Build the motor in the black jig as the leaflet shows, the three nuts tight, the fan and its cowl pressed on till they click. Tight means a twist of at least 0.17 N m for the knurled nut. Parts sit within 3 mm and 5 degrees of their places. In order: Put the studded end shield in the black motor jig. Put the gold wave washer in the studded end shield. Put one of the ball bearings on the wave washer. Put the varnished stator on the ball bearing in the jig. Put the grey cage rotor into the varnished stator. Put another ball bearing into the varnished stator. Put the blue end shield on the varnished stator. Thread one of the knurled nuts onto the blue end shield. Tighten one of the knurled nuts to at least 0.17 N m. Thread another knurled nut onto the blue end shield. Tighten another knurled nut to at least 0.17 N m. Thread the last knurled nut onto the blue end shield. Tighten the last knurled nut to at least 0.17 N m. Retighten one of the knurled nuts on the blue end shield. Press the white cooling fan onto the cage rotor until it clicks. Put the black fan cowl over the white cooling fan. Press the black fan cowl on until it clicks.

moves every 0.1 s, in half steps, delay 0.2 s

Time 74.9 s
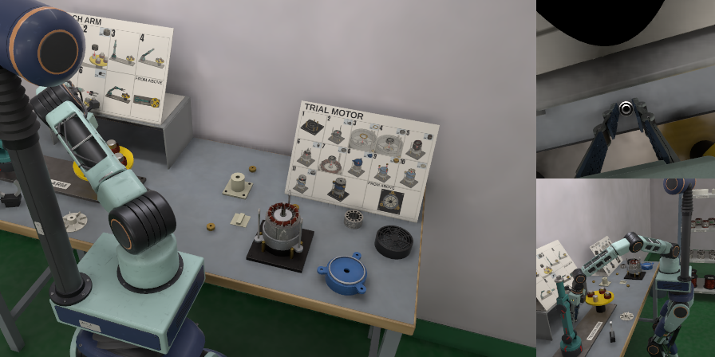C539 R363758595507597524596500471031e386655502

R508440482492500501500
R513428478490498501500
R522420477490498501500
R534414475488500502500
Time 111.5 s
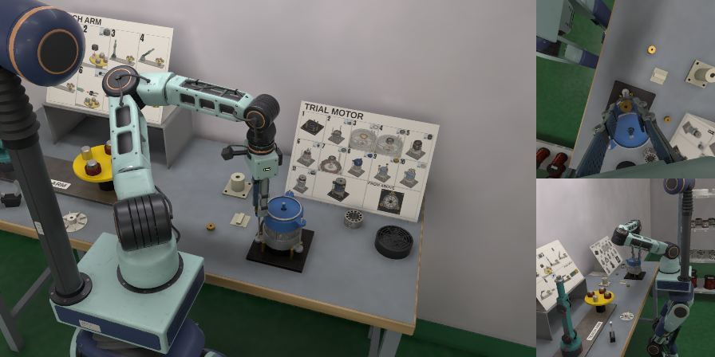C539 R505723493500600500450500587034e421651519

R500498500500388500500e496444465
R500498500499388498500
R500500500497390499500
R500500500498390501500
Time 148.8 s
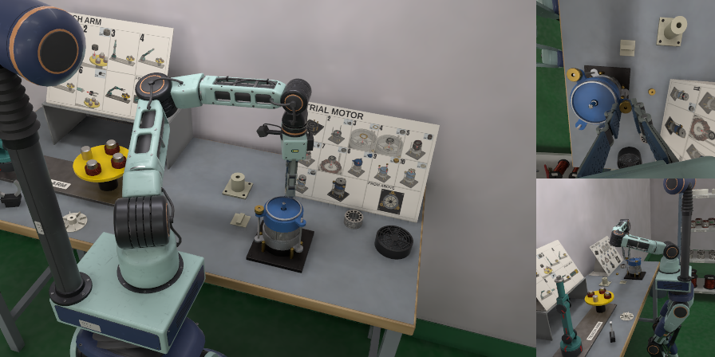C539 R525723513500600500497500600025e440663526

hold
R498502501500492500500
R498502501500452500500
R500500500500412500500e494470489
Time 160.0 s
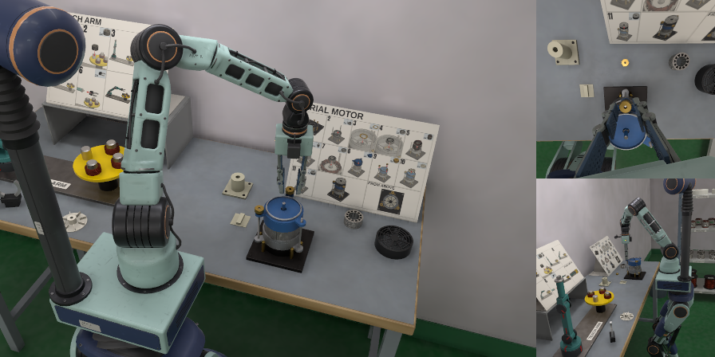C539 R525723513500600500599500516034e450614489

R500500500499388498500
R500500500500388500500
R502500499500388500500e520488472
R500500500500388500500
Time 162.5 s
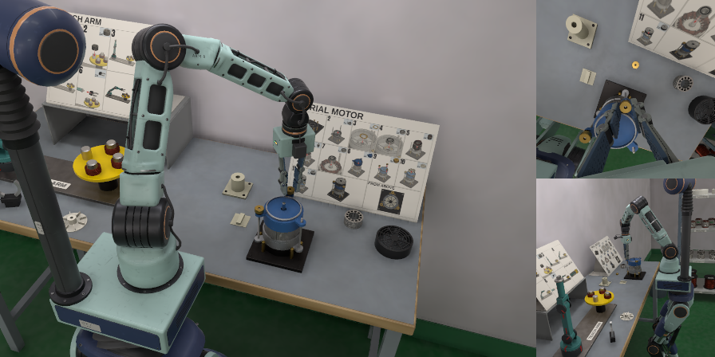C539 R525723513500600500599500512024e450614489

R499500498500612500500e475532543
R499498498500612500500
R499498498500612500500e478538544
R499498498500614500500
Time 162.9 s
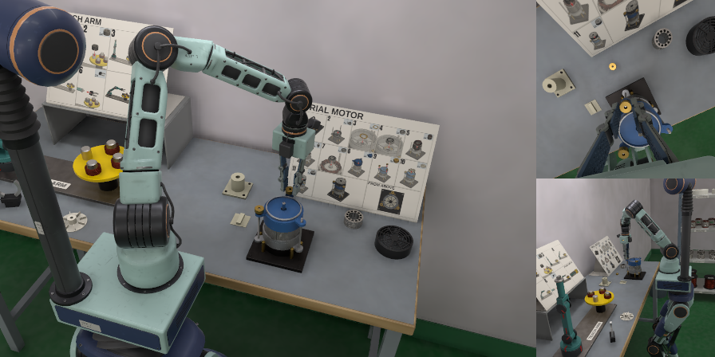C539 R525723513500600500576500435024e445620498

R499498498500612500500e482542545
R499498498500612500500
R499498498500610500500e486544539
R499498498500612500500
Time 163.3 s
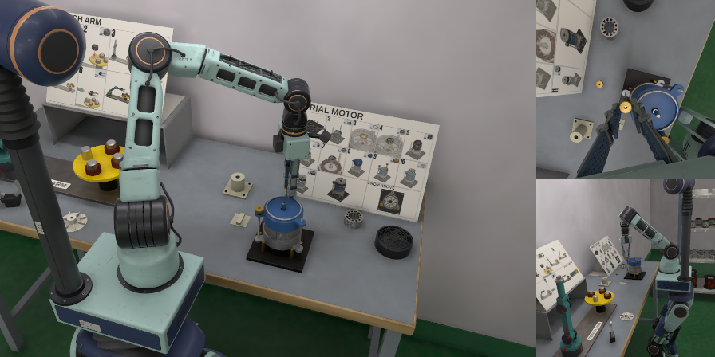C539 R525723513500600500501500400024e441629507

R499498498500612500500e489546534
R500498500502612499500
R500498500502610499500e492546531
R500498500502612499500
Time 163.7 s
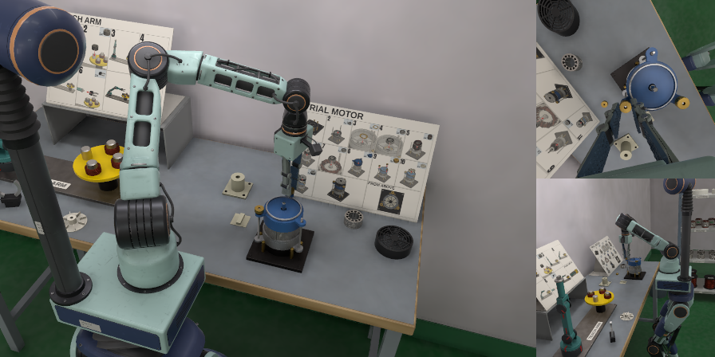C539 R525723513500600500426500432024e439639515

R500498500500612500500e496544525
R500498500500612500500
R500498500500610500500e497544522
R500498500502610499500
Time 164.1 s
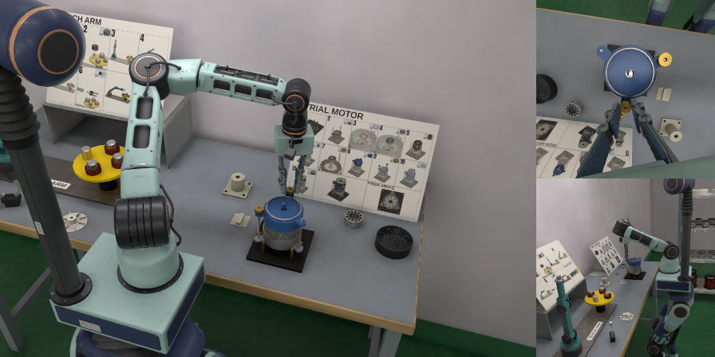C539 R525723513500600500400500510024e438648520

R500498500502612499500e502542518
R500498500500612500500
R500496500500612500500e503538514
R500496500500612500500
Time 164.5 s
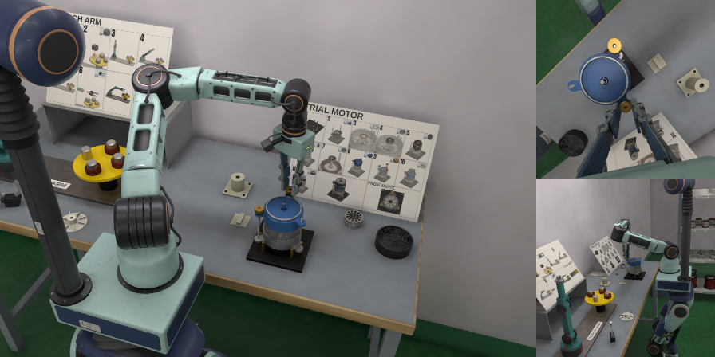C539 R525723513500600500449500586024e439657524

R500496500500586500500
R500496500500542500500e502514506
hold
hold
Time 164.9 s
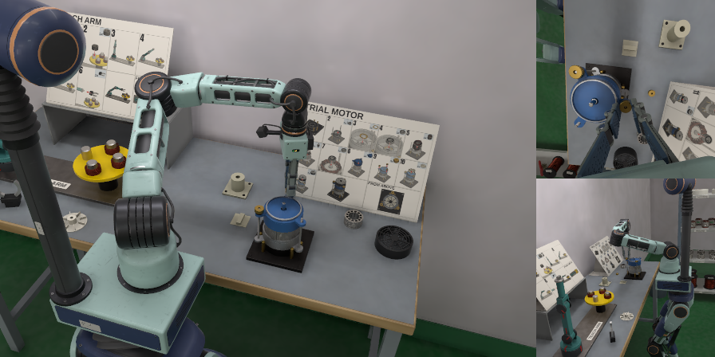C539 R525723513500600500496500600024e439663526

hold
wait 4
R500494500500500500510
hold
hold
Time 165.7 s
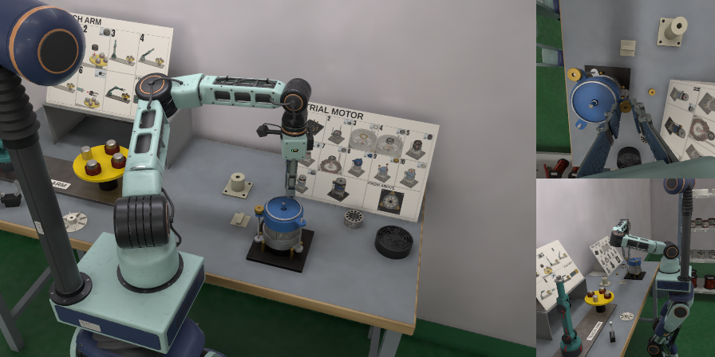C539 R525723513500600500496500600024e440663526

hold
R500502500500476500500
R500502500500432500500e495480493
R499500498500402500500
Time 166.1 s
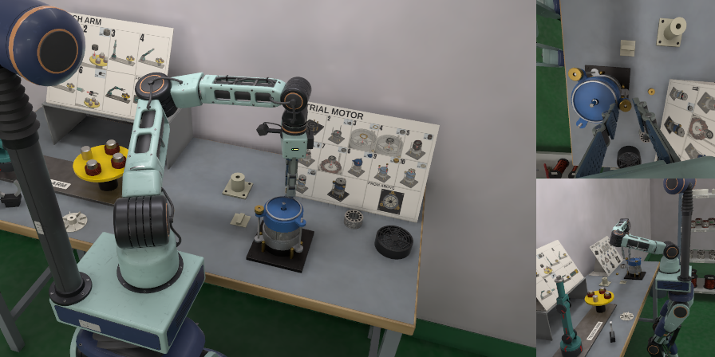C539 R525722513500600500494500600034e439662526

R500500500500392500500e493466487
R500500500497392499500
R500500500497390499500e495464485
R500500500500390500500
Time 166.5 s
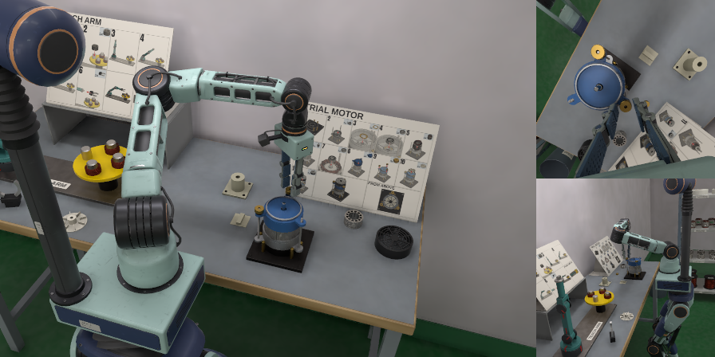C539 R525723513500600500423500564034e439655523

R500500500500392500500e498462482
R500498500499388498500
R498500501497388499500e498460477
R499500498498390501500
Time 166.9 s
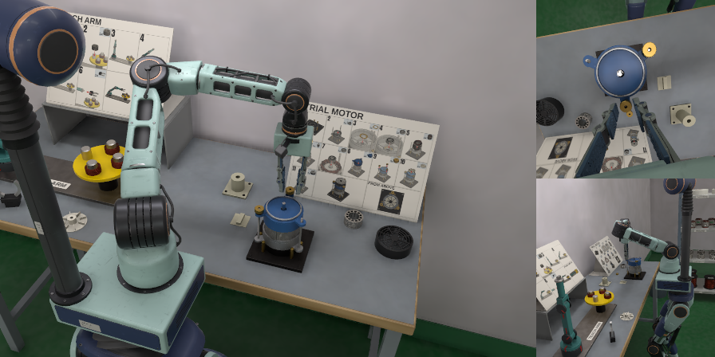C539 R525723513500600500400500498034e438646519

R502500499498392501500e506460475
R502498499500392500500
R500500500500390500500e504458471
R500500500499392498500
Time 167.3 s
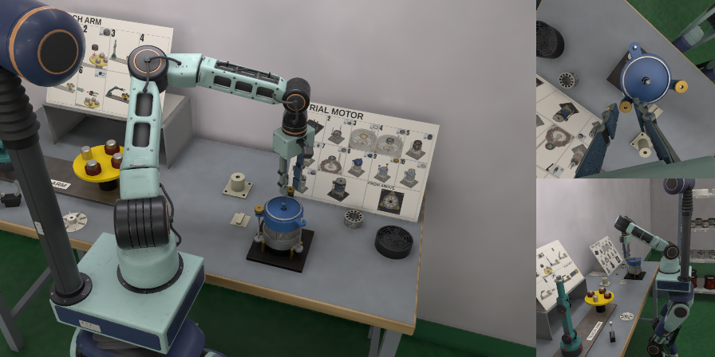C539 R525723513500600500434500425034e440636513

R500500500499392498500
R500498500498390501500e513458464
R499498498498392501500
R500500500500392500500e514464463
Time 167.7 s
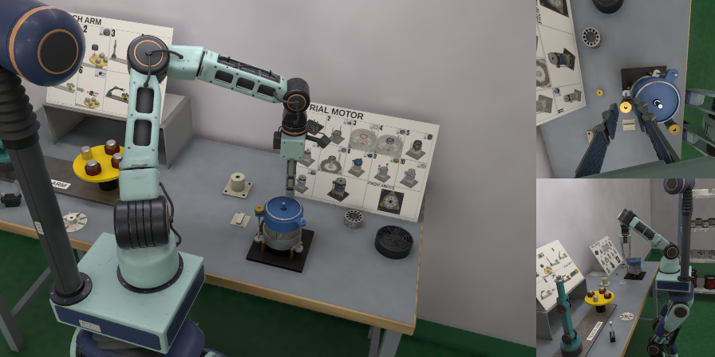C539 R525722513500600500511500401034e442627505

R500500500500390500500
R500500500500390500500
R500500500499390498500e519468459
R500500500499390498500
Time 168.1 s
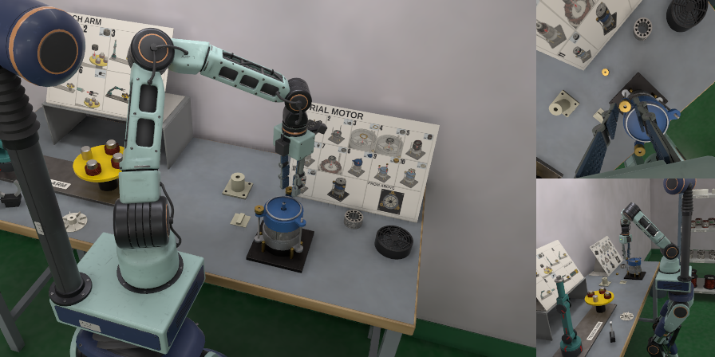C539 R525722513500600500580500440034e446619496

R498500501498392501500
R500498500498390501500e521478465
R500498500500392500500
R500500500500392500500
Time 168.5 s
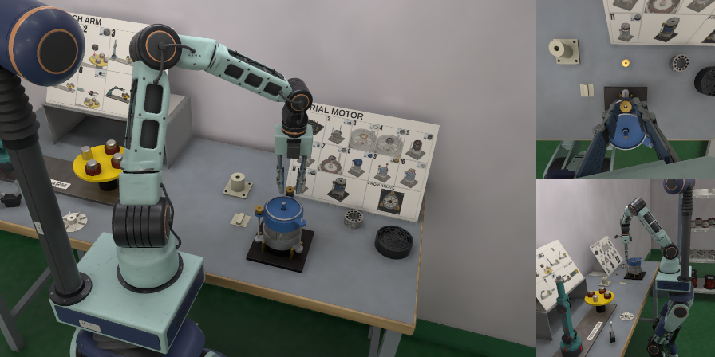C539 R525722513500600500598500518034e451613488

R502500499500390500500e517486471
R500500500500414500500
R499500503500458500500
hold
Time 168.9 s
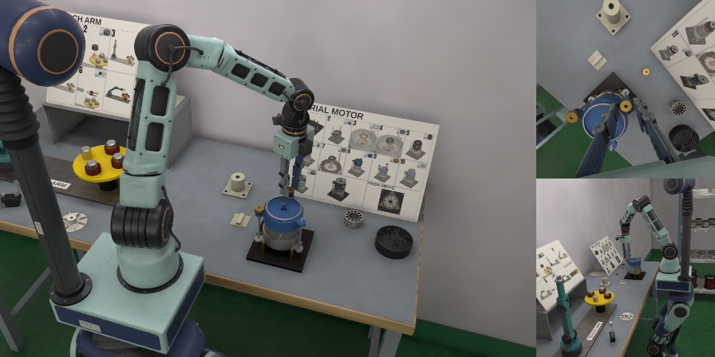C539 R525722513500600500555500583034e455610482

hold
R500500500500502500480
hold
hold
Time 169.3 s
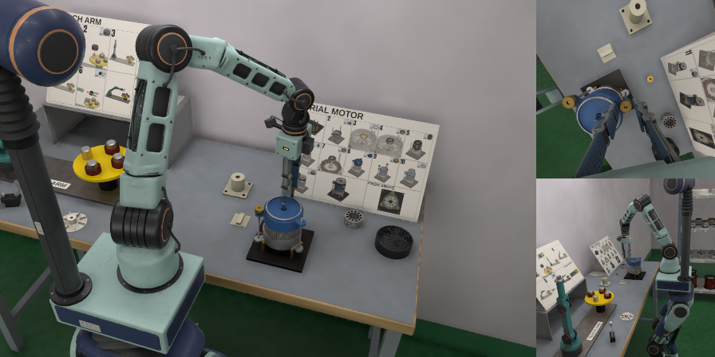C539 R525722513500600500547500588034e455610482

hold
hold
hold
R499500498500508500500
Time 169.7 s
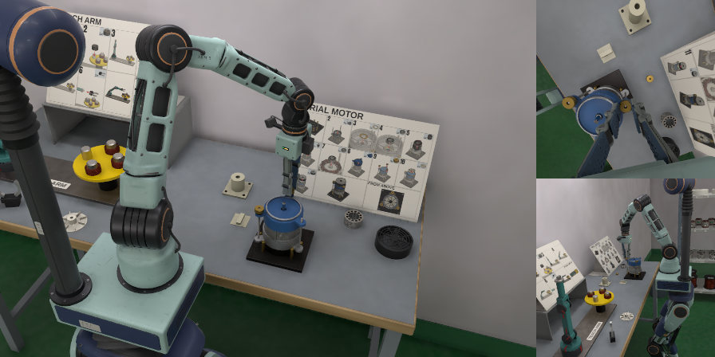C539 R525722513500600500547500588024e455610482

R499500498500544500500
R499500498500584500500e485510522
R499500498500602500500
R499500498500606500500e478516533
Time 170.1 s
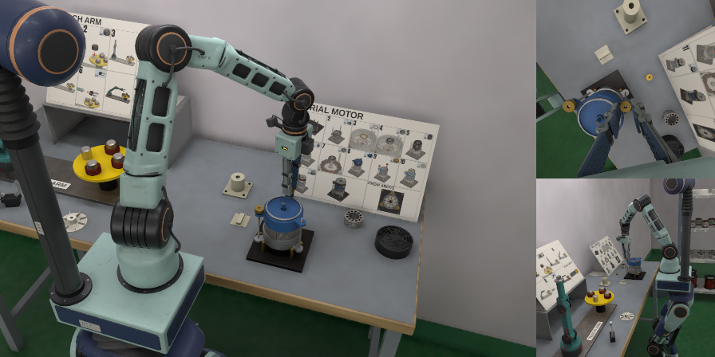C539 R525722513500600500572500569024e453611484

R499500498500606500500
R499500498500604500500e477522536
R499500498500596500500
R499500498500584500500
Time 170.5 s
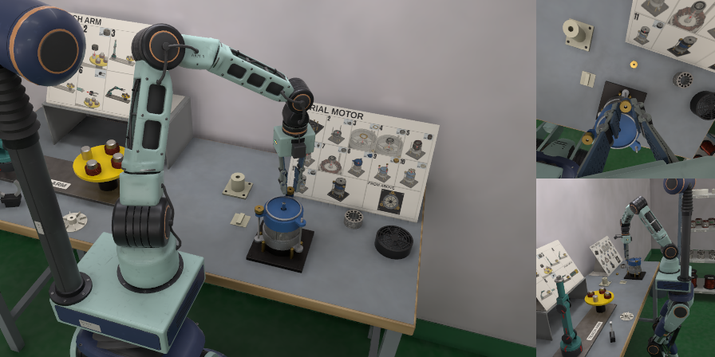C539 R525722513499600500600501507024e449615491

R499500498500580500500e480524535
R499498498500578500500
R500498500500580500500
R500498500500580500500
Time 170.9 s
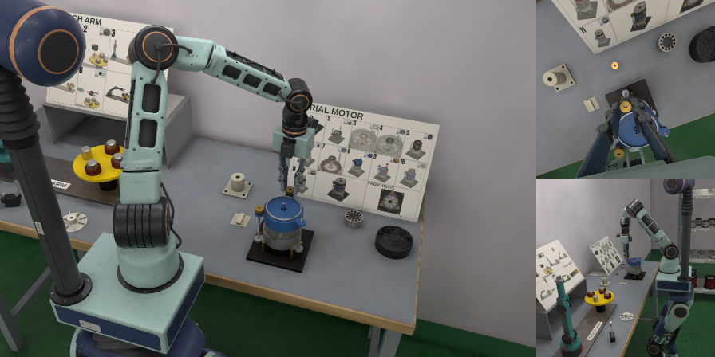C539 R525722513500600501584500446024e445620498

R500498500500580500500e486532533
R499498498500574500500
R500498500500546500500
R500498500500516500500
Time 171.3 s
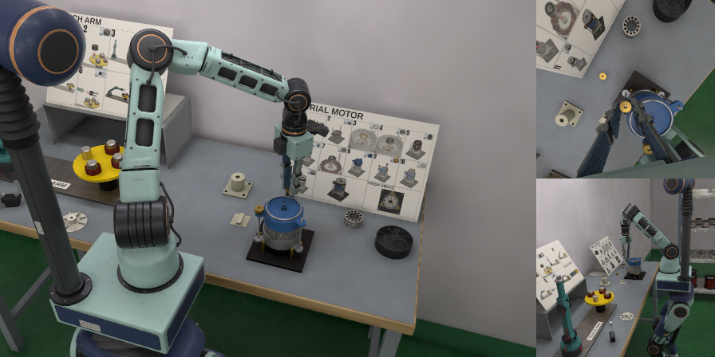C539 R525723513500600500539500408024e442626504

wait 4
R502500499
hold
hold
R500500500500518500500
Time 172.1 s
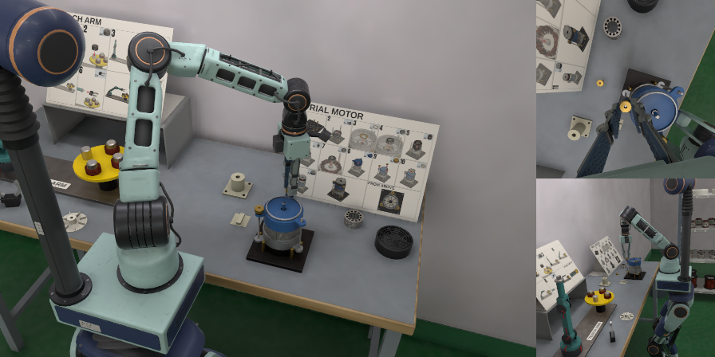C539 R525723513500600500526500403024e442626505

R500500500500534500500
R500500500500526500500
R502500499500510500500
hold
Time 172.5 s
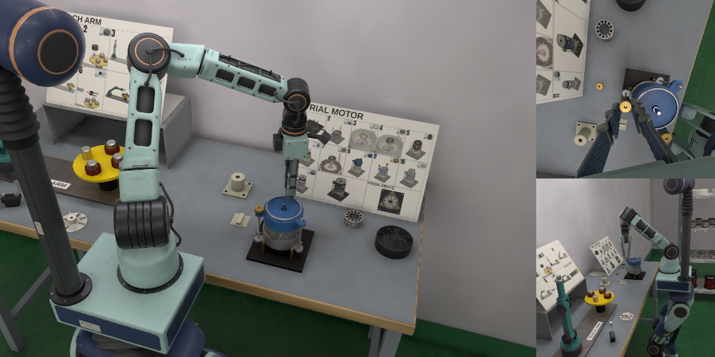C539 R525723513500600500510500401024e441628506

hold
R500500500500518500500e496512512
R500500500500534500500
R500500500500526500500
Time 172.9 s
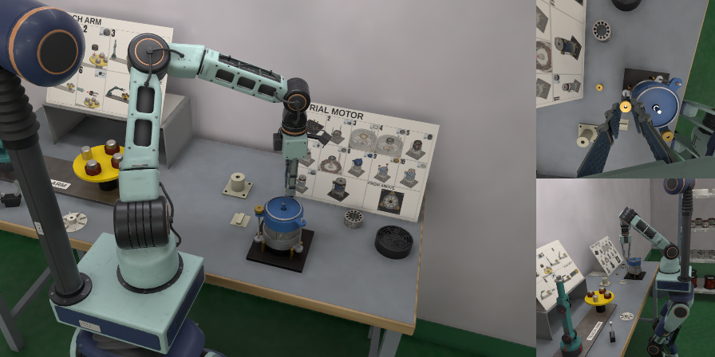C539 R525723513500600500500500400024e441629507

hold
R502500499500502500500
hold
R500500500500504500500
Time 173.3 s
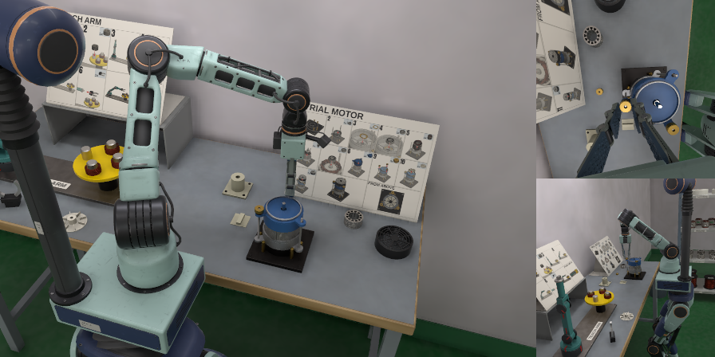C539 R525723513500600500492500400024e441630509

R500500500500518500500
R500500500500532500500
R500500500500524500500
R502500499500508500500
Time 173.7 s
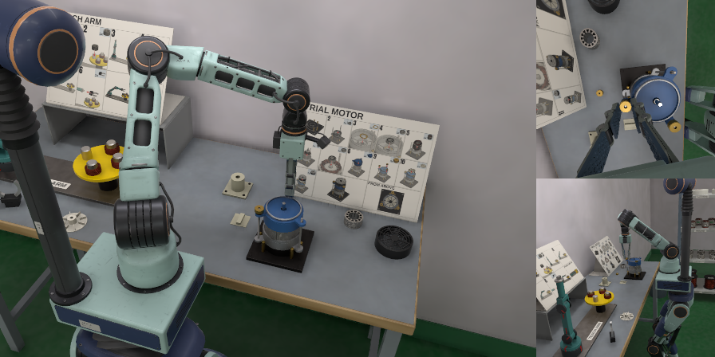C539 R525723513500600500477500403024e440632510

hold
hold
R500500500500520500500e496512508
R500500500500536500500
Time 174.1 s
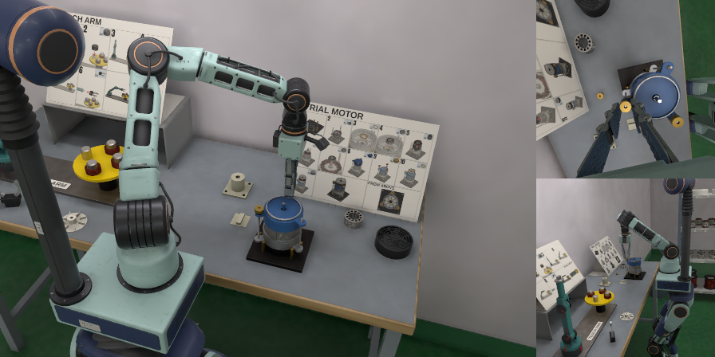C539 R525723513500600500474500403024e440632510

R500500500500526500500
hold
hold
hold
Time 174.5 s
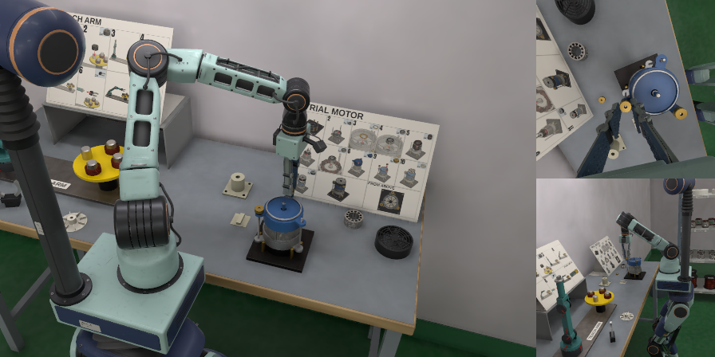C539 R525723513500600500459500409024e440634512

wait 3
R499502498
hold
hold
R499502498500518500500
R500502500502536499500
R500502500502544499500e495522517
R500500500500542500500
R500500500500526500500
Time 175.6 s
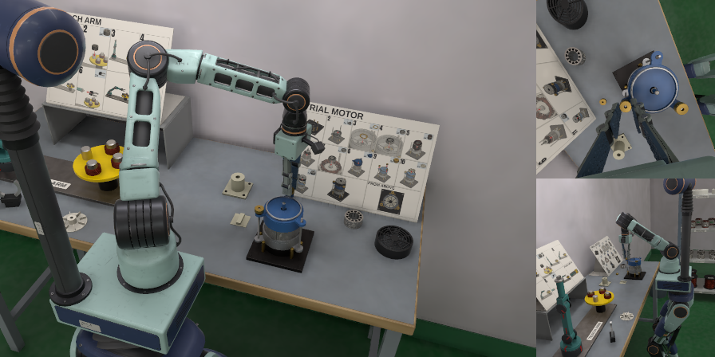C539 R525723513500600500445500417024e439637513

hold
hold
R499500498500518500500
R500500500500538500500
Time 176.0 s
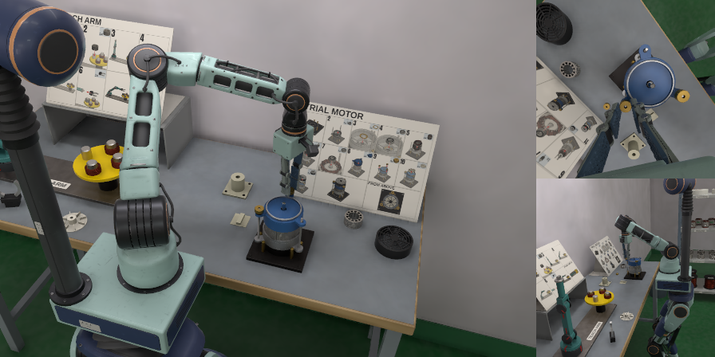C539 R525723513500600500432500426024e439638514

R500500500500544500500
R500500500500540500500
R500500500500526500500e499514509
hold
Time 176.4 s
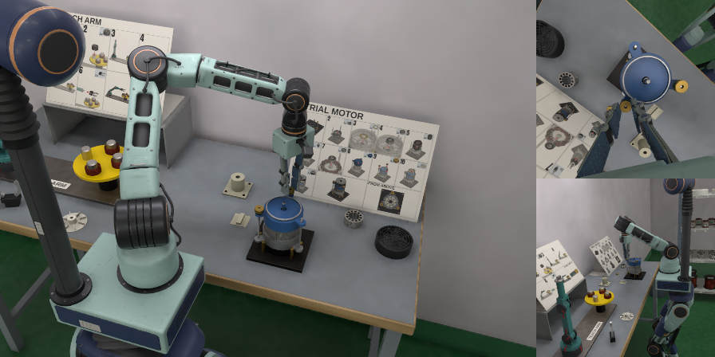C539 R525723513500600500414500449024e439641516

hold
R499500498500518500500
R500500500500536500500
R500500500500544500500
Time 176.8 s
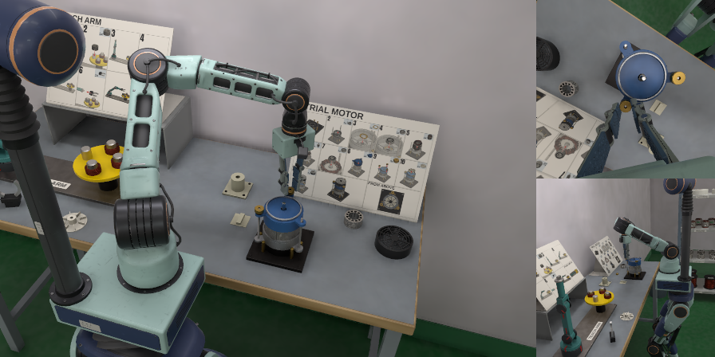C539 R525723513500600500411500454024e438643517

R500500500502540499500e498520511
R500500500502524499500
R500500500500510500500
hold
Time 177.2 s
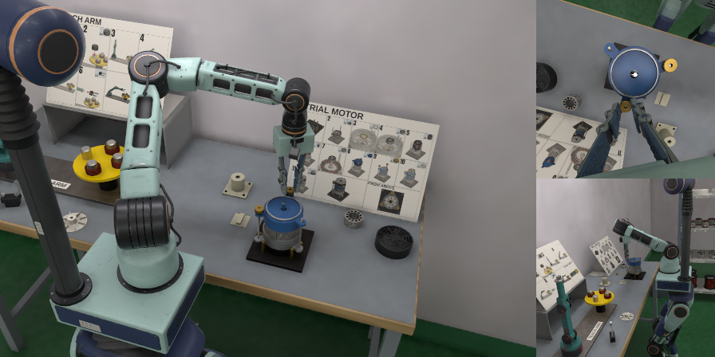C539 R525723513500600500402500482024e438646519

hold
R500500500500518500500
R500500500500536500500
R500500500500542500500
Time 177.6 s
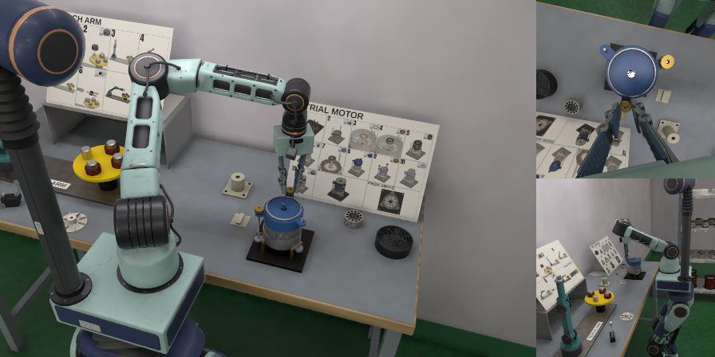C539 R525723513500600500401500489024e438646519

R500500500500540500500
R500500500500526500500
hold
hold
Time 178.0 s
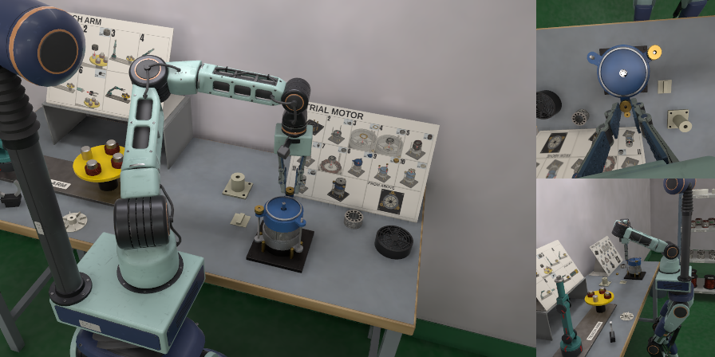C539 R525723513500600500401500515024e438649521

R500500500500518500500e500512506
R500500500500536500500
R500500500500544500500
R500500500500540500500
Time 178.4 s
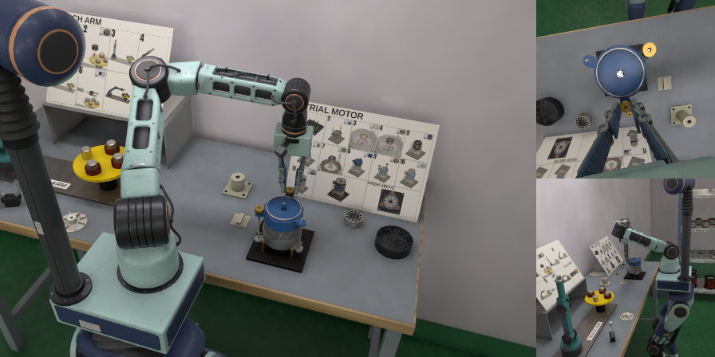C539 R525723513500600500404500530024e438651522

R500500500500526500500
hold
hold
R500500500500518500500e499512504
